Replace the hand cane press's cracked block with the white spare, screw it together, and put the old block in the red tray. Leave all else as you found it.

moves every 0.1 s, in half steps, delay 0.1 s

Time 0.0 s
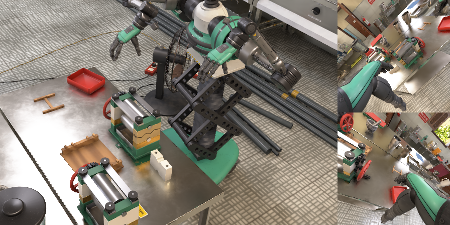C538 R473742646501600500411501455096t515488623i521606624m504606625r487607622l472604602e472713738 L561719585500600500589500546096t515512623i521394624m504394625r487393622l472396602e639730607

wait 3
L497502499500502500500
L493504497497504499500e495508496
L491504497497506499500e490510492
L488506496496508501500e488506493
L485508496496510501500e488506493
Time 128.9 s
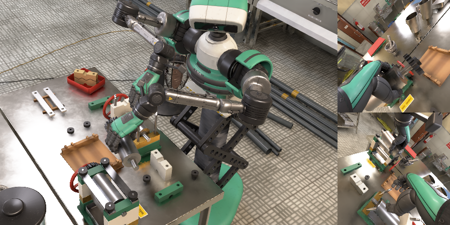C538 R503741549500600501433501425048t515515625i521578625m504578625r487579622l473580610e475693645 L480739506501600500595499531040t519482624i521426625m504428626r487426622l472423609e588704519

R568502407498514501500e574498398
R564526415498514501500e571518408
R552550427498516501500e564542415
R533582456498516501500e536572438 Le498498501
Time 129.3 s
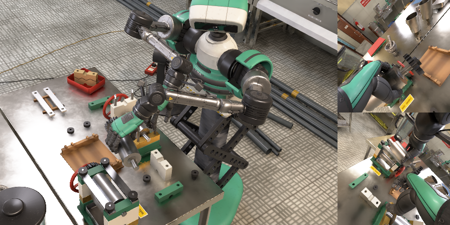C538 R514746533500600501427501432048t515515625i521578625m504578625r487579622l473580610e489696625 L480739506500600500595500531040t519482624i521426625m504428626r487426622l472423609e588704519

R517602482497514499500e506594462
R503608498497512499500e496598476
R499600503500510500500e497592488
R501580504500506500500e498570494
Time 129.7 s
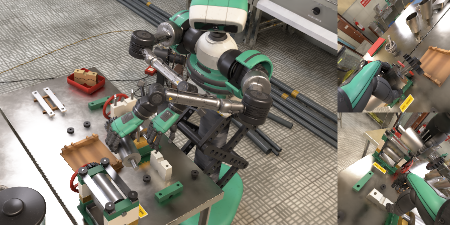C538 R515770530500600501421501439048t515515625i521578625m504578625r487579622l473580610e490715619 L480739507500600500595499531040t519482624i521426625m504428626r487426622l472423609e588704519

R503554505e499550498
R504526502e500528500
R502508503
hold
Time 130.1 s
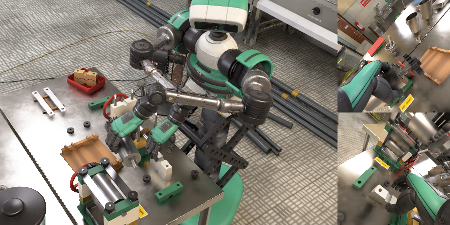C538 R516775530500600501420501440048t515515625i521578625m504578625r487579622l473580610e490722618 L480739506500600500595499531040t519482624i521426625m504428626r487426622l472423609e588704519

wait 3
R502496503
hold
hold
R501508504
R501522504e498524501
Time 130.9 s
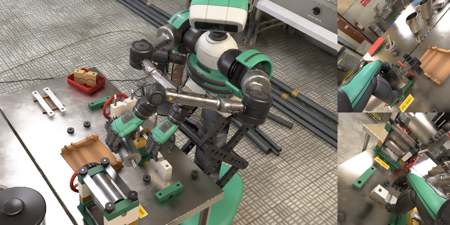C538 R515776530500600501420501440048t515515625i521578625m504578625r487579622l473580610e490722618 L480739506500600500595499531040t519482624i521426625m504428626r487426622l472423609e588704519

R501534504e499540503
R502538503e501538502
R502532503e502530503
R503524505498500501500e501524502
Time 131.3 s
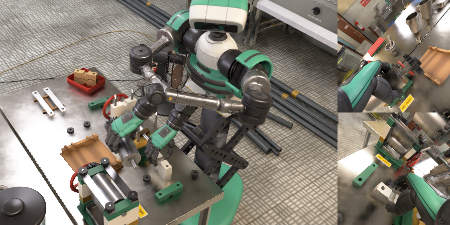C538 R515784531500600501420501439048t515515625i521578625m504578625r487579622l473580610e490729619 L480739506500600500595499531040t519482624i521426625m504428626r487426622l472423609e588704519

R502510503e501514502
R502504503
hold
hold
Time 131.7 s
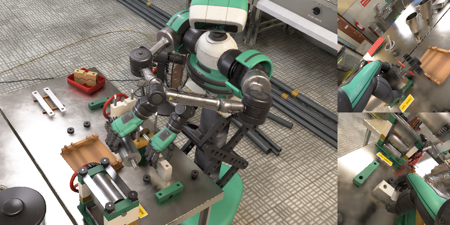C538 R515785531500600501420500439048t515515625i521578625m504578625r487579622l473580610e491731619 L480739506500600500595499531040t519482624i521426625m504428626r487426622l472423609e588704519

Rt500504500i500497500m500498500r500497500l500499500
Rt500506500i500495500m500495500r500494500l500497500
Rt500506500i500495500
Rt500505500i500495500m500495500r500494500l500497500
Rt500505500i500495500m500495500r500494500l500497500
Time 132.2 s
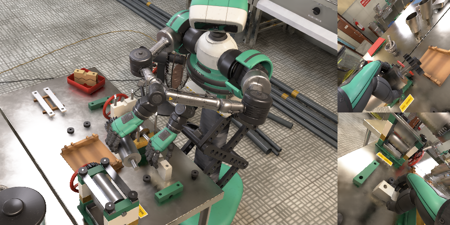C538 R515785531500600501420500439036t515522625i521572625m504573625r487572622l473577610e491731619 L480739506500600500595499531040t519482624i521426625m504428626r487426622l472423609e588704519

Rt500504500i500495500m500495500r500494500l500497500
Rt500505500i500495500m500495500r500494500l500497500
Rt500505500i500495500m500495500r500494500l500496500
Rt500500499i500495500m500495500r500494500l500496500
